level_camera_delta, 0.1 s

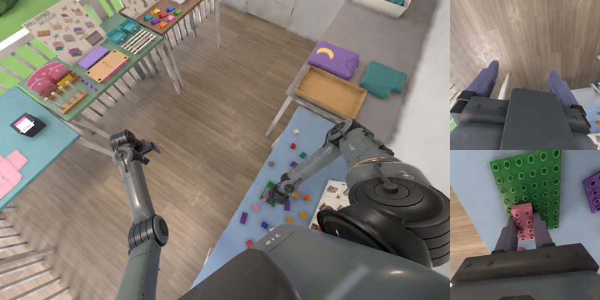R 257 942 28, 0 100 0, 84 0 -55, 31. L -397 751 226, 0 100 0, 85 0 53, 94. Base. Camera 1731, 0 95 32, 100 0 0

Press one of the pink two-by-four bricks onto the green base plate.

R500507500500500500469 L500500500 B500500500
